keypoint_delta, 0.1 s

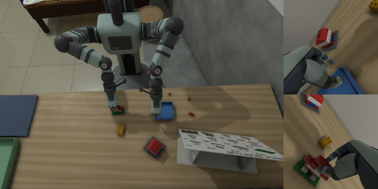R -191 963 371, 1 100 -5, 8 -5 -100, 5, tips 12 26 104, 13 50 105, 5 37 57, -8 35 50. L 30 975 331, 1 100 -5, -2 5 100, 21, tips 12 -15 104, 13 -62 105, 5 -36 62, -8 -34 55. Base. Camera 1037, -4 91 42, 100 4 0

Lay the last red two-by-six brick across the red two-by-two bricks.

R500503500501499495500500505t500506498i501494499m500500500r500500500 L500500500i500501500m500500499r500500500 B500500500
